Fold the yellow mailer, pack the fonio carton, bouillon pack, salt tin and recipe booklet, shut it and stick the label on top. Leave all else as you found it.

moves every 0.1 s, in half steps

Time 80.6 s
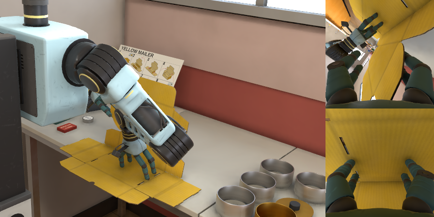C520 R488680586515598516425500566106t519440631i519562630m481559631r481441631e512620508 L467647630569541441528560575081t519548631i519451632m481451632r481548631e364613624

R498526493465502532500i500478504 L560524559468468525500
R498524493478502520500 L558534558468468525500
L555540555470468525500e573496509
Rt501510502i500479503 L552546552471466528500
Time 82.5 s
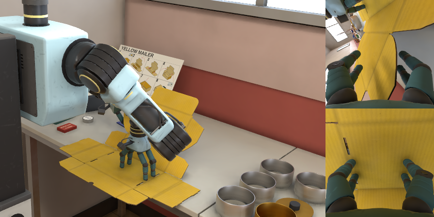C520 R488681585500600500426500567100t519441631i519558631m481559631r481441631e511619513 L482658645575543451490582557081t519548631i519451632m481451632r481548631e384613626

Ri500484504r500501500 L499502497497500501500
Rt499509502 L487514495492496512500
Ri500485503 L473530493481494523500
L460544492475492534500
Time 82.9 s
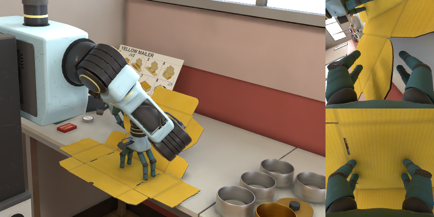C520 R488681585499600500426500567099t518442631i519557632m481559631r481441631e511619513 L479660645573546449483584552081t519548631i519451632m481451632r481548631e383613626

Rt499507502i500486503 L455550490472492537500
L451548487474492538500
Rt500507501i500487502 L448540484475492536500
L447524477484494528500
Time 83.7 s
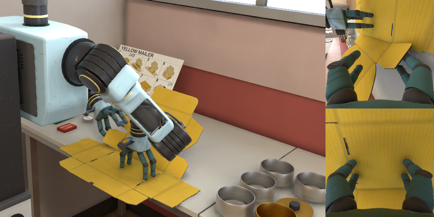C520 R488681585499600500426500567099t518442631i519557632m481559631r481441631e511619513 L463667636562557447457582538081t518549631i519451632m481451632r481548631e370612626

Ri500489502 L476478436507500509500
L488478432507500509500
Rt500505501i500490502 L499480430509500512500
L513486433507502511500
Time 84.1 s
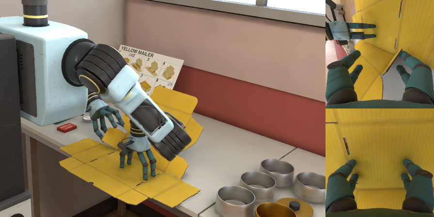C520 R488681585499600500426500567099t518442631i519557632m481559631r481441631e511619513 L461664626559563450452577542081t518549631i519451632m481451632r481548631e361609626

Rt501504501i500491502 L525490435506502508500
L536496439504502506500
Ri500491502 L541498444503500503500
Ri500492502 L531500460
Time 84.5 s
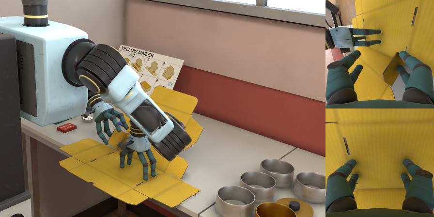C520 R488681585500600500426500567099t519442631i519557631m481559631r481441631e511619513 L466663617556567451450575544081t518549631i519451632m481451632r481549631e362609627

Rt500503502 L514500479500498500500
Ri500493502 L468496506494494494500r500499500
L426490523488486485500
Rt501502501 L391490528485480478500r500498500
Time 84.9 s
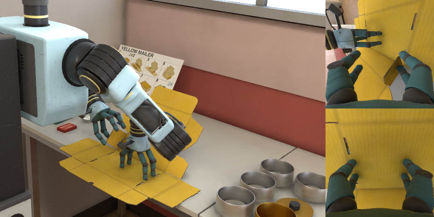C520 R488681585500600499426500567099t518442632i519557632m481559631r481441631e511619513 L461662617561563451451578539081t519549631i519451632m481451632r481549631e358609626

R499520491i500494502 L377492518483476475500
R499510491t501502500 L371502493483474471500r500499500e377440459
R499500491 L371510468483474469500
R499492491i500495501 L372518449483472469500
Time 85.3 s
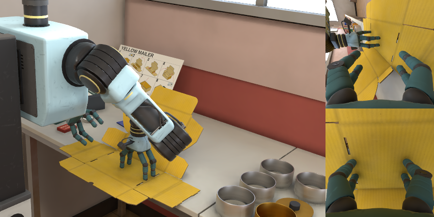C520 R488681585500600500426500567098t519443632i519557632m481559631r481441631e511619513 L441662616576547456460588524081t519549631i519451632m481451632r481548631e338600619

R500484494t500501500i500495501r500501501 L373522439483472469500
R507484505i500497501 L374524435484472467500e417488397
R516486516t500498499i500503499r500499500 L376528437486472468500e427516364
R523494525500498500500i500505499 L385544441488474473500e445544341
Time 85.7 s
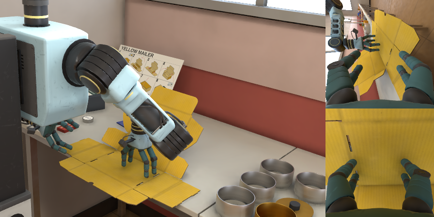C520 R489679586500600500425500567096t519443631i519554633m481559631r481441632e512618513 L422666607589529465474596511081t519549631i519451632m481451632r481548631e325596605

R524500528t500498499i500506498 L402564440490478480500e474562338
R519508519i500504499 L439582438494486487500e506576360
R511514510 L479586433e529580387
R505520504 L526564431e535566423
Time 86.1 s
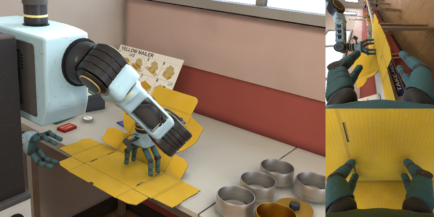C520 R492680590500600500425500566101t519441631i519559631m481559631r481441631e512617516 L412677597594520471481598506081t519549631i519451632m481451632r481548631e323607582

R503524499 L562534431e530546451
R501522498 L581510431e523532472
R501522496r500501500 L584498434e520524479
L576494440e516520484
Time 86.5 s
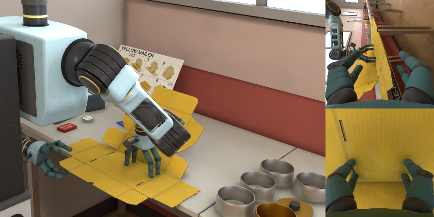C520 R492681590500600501425500566102t519441630i519559631m481559631r481440631e511618516 L424680586594520471481598506081t519549631i519451632m481451632r481548631e327614575

Rt499500501 L565492448e515516486
L544494466e509510493
L525498483e503506497
R501522496 Le500502500
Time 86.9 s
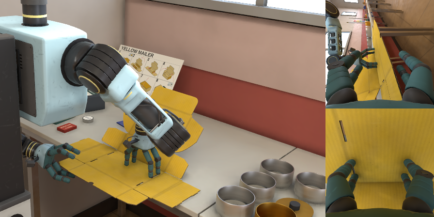C520 R492681590500600500425500566102t519441631i519559631m481559631r481440631e511617517 L431679581593521471480598506081t519549631i519451632m481451632r481548631e329616574

Rr500502501 L504500499
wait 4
L504502501
hold
hold
Rr500503500 L503500503
hold
hold
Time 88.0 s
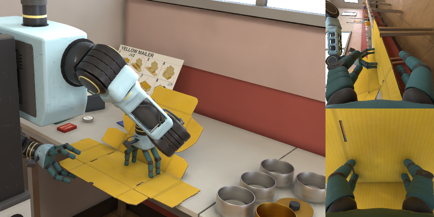C520 R492681590500600500425500566102t518441631i519559631m481559631r481441631e511618517 L431679581593521471480598506081t519549631i519451632m481451632r481548631e330616574

L501478496
Rt500501500r500502501 L498458493
L500440494501504504500
L506436500503508510500e466456548
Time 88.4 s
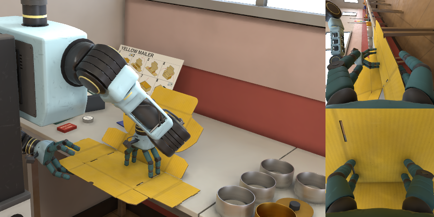C520 R492681590500600500425500566102t518441631i519559631m481559631r481441631e511618517 L431674580593521471480598506081t519549631i519451632m481451632r481549631e327613574

L519434507505514515500e474454580
L528436512507516517500e486454607
L538440518508518520500r500494501e502456628
Rt500501501 L547446523509520522500r500491502e521458639
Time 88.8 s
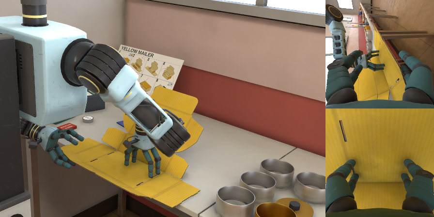C520 R492681590500600500425500566102t519441631i519559631m481559631r481441631e511618517 L434665581588531464471595511081t519549631i519451632m481451632r481557629e323605589

L555456530513520524500r500488502e542464642
L560466536515518524500r500486502
L560480540515516524500r500484502
R501522496r500501501 L561492545515514522500r500484502
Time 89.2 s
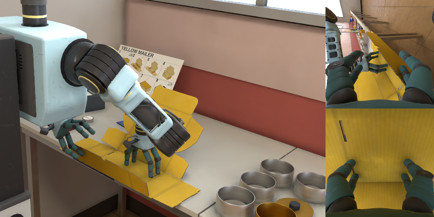C520 R492681590500600500425500566102t519441631i519559631m481559631r481441631e511618517 L442659586579545458460589520081t519549631i519451632m481451632r481553630e330600610

L560506546515512522500r500485502
L557516548514508520500r500488501
L554528544514504520500
R501522496500498500500 L551538541512502519500r500495500
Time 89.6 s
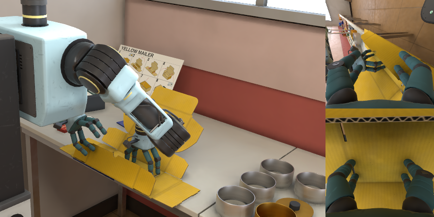C520 R492681590500600500425500566102t519441631i519559631m481559631r481441631e511618517 L450661592571556457451583528081t519549631i519451632m481451632r481541632e339605615

L545548535514500520500r500499500
L539550528513500517500r500502500
L529542521511500512500r500506500
L523530512r500512501
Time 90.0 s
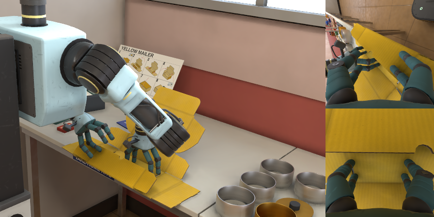C520 R492681590500600500425500566104t519440631i519560631m481559631r481440631e511618517 L454666597565565461444576533081t519549631i519451632m481451632r481532630e346611616

Rt500503501r500504501 Lr500519502
L514512503r500523502
Rt500504501 L503492492496502494500r500527501
Rm500499501 L488472481491502488500r500531500
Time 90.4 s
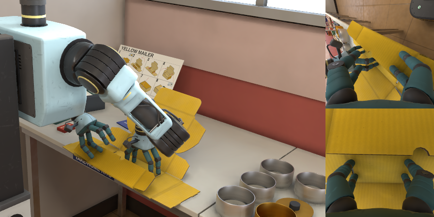C520 R492681590500600500425500566105t518440631i519560631m481560631r481439631e511618517 L455667597564567463443574534081t519549631i519451632m481451632r481532630e346611616

Ri500498501r500505501 L464460468490502486500r500532498
L442458461490502486500r500530496
Rt500504501i500497501 L424472457491504488500
Rm500498501 L414490461495508490500
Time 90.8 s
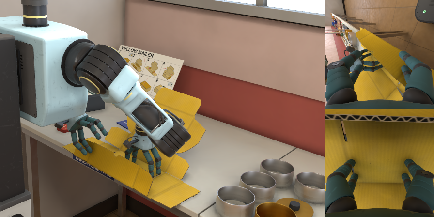C520 R492681590500600500425500566105t519440631i519561631m481560631r481440631e511618517 L447660591569560459448580531081t519549631i519451632m481451632r481563629e338603616

Ri500496501r500505501 L411510475500512489500r500503499
Rt499504502 L412526492506518489500r500491502
Rm500497501 L415540513513524488500r500485503
Rt499505502i500496501 L424544531518528485500r500485503
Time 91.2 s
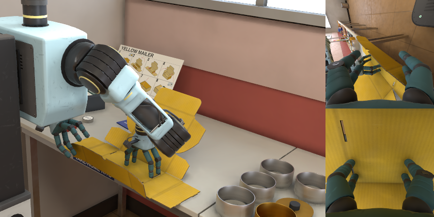C520 R492681590500600500425500566104t519440631i519560631m481560631r481441631e511618517 L433663589568557455456582537081t519549631i519451632m481451632r481559630e330591617

Ri500496501 L461530546515522486500r500490501
L502512554r500494500
L538498556
Rt500506502i500496502 L556492547
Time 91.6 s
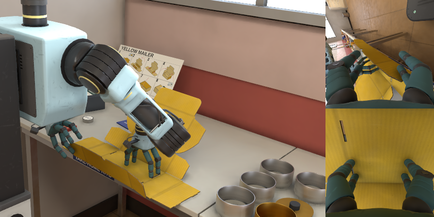C520 R492681590500600500425500566104t519439631i519560631m481559631r481441631e511618517 L429666596568556452465582546081t519549631i519451632m481451632r481549631e330592616

Rt500507502 L560492527
Ri500495502 L562494505
Ri500495501 L557498482
Rm500497501 L555500464
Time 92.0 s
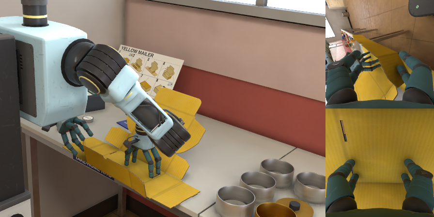C520 R492681590500600500425500566104t519440631i519560631m481559631r481441631e511618517 L438665599567556452465582546081t519549631i519451632m481451632r481550631e334599616

Rt499508501 L552500455r500498501
Ri500494501 L556500450
L556500448
L559500446r500496501
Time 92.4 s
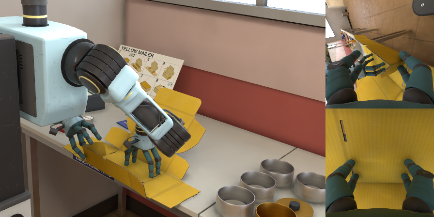C520 R492681590500600501425500566104t519440630i519560631m481560631r481441631e511618516 L446665592567557452464581546081t519549631i519451632m481451632r481551631e339606615

Rt499508502 L561498447500500500500
Ri500494502 L558498450r500495501
Rt499509503 L542498464
Rm500496501 L524500481
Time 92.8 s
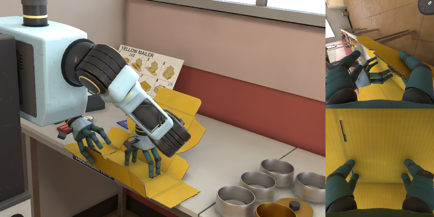C520 R492681590500600500425500566104t518440630i519560631m481560631r481441631e511618516 L455665584567556452465581546081t519549631i519451632m481451632r481547632e345613613

Ri500493502r500503501
Lr500499500
hold
Lr500500499
Rt500510502m500495502 L490500509t500502500i500498500m500498500r500504500
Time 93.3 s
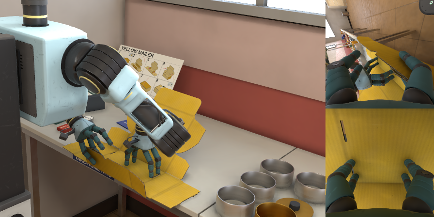C520 R492681590500600500425500566104t518440631i519560631m481560631r481441631e511618517 L456665583567557452464581546081t519549631i519451632m481451632r481547632e346614613

Ri500492502 L469496527t500503500r500505500
L448492545t500503500r500505500
L435488558r500504499
Rr500502501 L433474564501500503500
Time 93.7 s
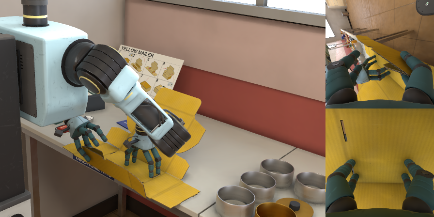C520 R492681590500600500425500566103t519440631i519560631m481560631r481442631e511618517 L449664588567557452464581546086t519552631i519450632m481450632r481551631e341608615

L434458568
L448454569508500513500t500497500i500503500m500503500r500496500
Rt499510503m500494502 L476462568517500529500t500493500i500509500m500509500r500490501
Ri500491503 L503480565527498545500t500499500i500499499m500499499r500499500
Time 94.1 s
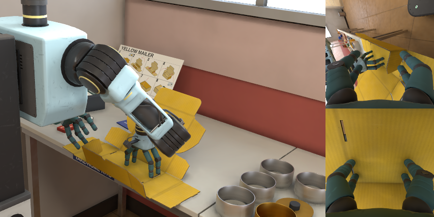C520 R492681590500600500425500566103t519440631i519560631m481560631r481441631e511618516 L440658599564562455460577549080t519549631i519452632m481452632r481549631e335595620

Rt499511503r500502501 L523494561532496554500t500502500
L533502562537494557500
Rm500494501 L536504559537494557500
Rt500507502i500494502m500496501 L539502558539494558500i500499500m500499500
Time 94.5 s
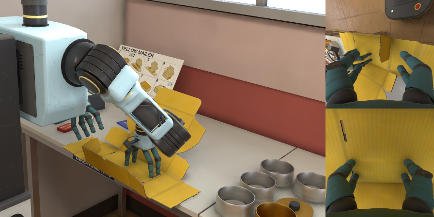C520 R492681590500600500425500566103t518440631i519559631m481559631r481441631e511618517 L443658609542585469439552560085t519551631i519450631m481450631r481550631e345601624

Ri500492502m500492502r500507502 L540500556539494558500
Ri500490502m500490502r500510502 L540490550540494556500
L542478544542496557500
L535472533537498547500
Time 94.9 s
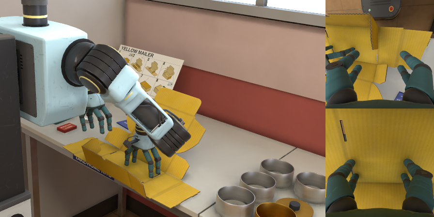C520 R492681590500600500425500566103t519440631i519559631m481559631r481442632e511618517 L448657618513598489426517565085t519551631i519449631m481449631r481551631e365608628

L525478519
L512488508512500515500
L504496501
Ri500491502m500492502r500508502
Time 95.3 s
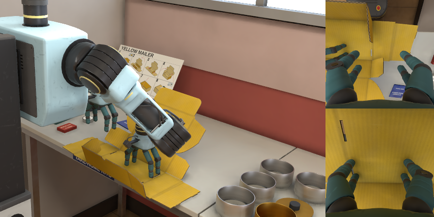C520 R492681590500600500425500566103t519440631i519559631m481559631r481442632e511618517 L451654621500600500424500565085t519551631i519449631m481449631r481551631e376608630

Ri500492502
Rt500506502 L502504501t500494500i500507500m500507500r500493500
L505522517500504500500t500488500i500513500m500513500r500487500
L510542531500506500500t500488500i500513500m500513500r500487500
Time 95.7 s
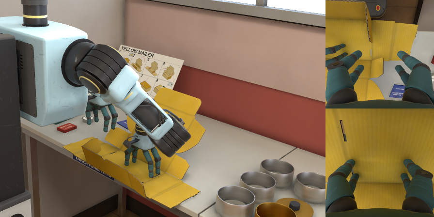C520 R492681590500600500425500566103t519440631i519559631m481559631r481442632e511618517 L451655621500600500425500566074t519545631i519454631m481454631r481546631e376608629

L510556537500508500500t500488500i500513500m500513500r500488500
Rt500508501i500490502m500491502r500510502 L510562533t500496500i500503500m500503500r500497500
Rm500490502 L505560521t500493499i500511499m500511499r500489499
L503558510t500495500i500505500m500505500r500495500
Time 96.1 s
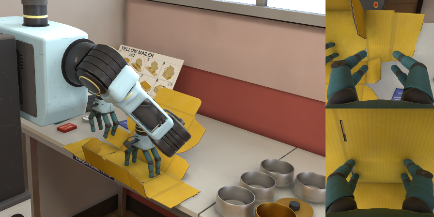C520 R492681590500600501425499566103t519440631i519559631m481559631r481442632e511618516 L453665627500600499427500568050t519534631i519467631m481467631r481533631e377610629

Rt500507502i500491502m500491502r500508502 L503554503t500495500i500505500m500505500r500495500
Rt500505501i500494501m500494501r500506501 L502550501t500493499i500510499m500510499r500490499
Rt500504501i500495501m500496501r500504501 L503536499t500486497i500522495m500522495r500478495
Ri500496501 Lt500501500i500499500m500499500r500501500
